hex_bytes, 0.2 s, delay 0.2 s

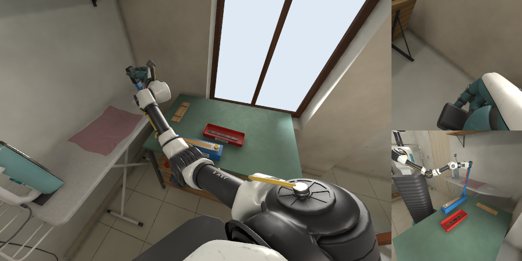R -296 306 671, -95 0 30, 30 0 95, 19, tips 15 23 124, 14 70 125, 6 44 67, -10 40 60, -21 40 54. Base. Head -33 46. Camera 793, 0 72 69, 100 0 0

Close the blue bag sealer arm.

83F8036467FE6B280DF6380080D7F480B7F27F480080D7F58008008007FC80C7F5800800800800800
